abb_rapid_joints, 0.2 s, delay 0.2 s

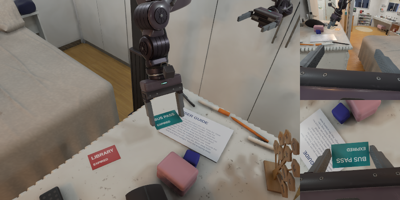R joints 117 -2 121 103 49 -7 14, 500 -528 1123, 44 -20 -88, -41 -91 0, 84. L joints 60 54 -68 94 -40 59 -134, 470 56 1221, -24 -97 -7, -97 24 2, 110. Torso joints 892. Camera 767 -887 1593, -51 54 -67, 73 68 0
T_ROB_R: MoveAbsJ [117.2,-2.5,120.7,102.6,48.6,-7.5,14.3], vmax, fine, tool0;
T_ROB_R: g_MoveTo 84.1;
T_ROB_L: MoveAbsJ [59.5,54.0,-67.7,93.8,-40.5,59.1,-134.4], vmax, fine, tool0;
T_ROB_L: g_MoveTo 110.0;
Set_torso [891.7];

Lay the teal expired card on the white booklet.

T_ROB_R: MoveAbsJ [116.5,-3.0,122.2,98.2,54.4,-6.6,3.0], vmax, fine, tool0;
T_ROB_R: g_MoveTo 80.0;
T_ROB_L: MoveAbsJ [59.5,54.0,-67.7,93.8,-40.5,59.1,-134.3], vmax, fine, tool0;
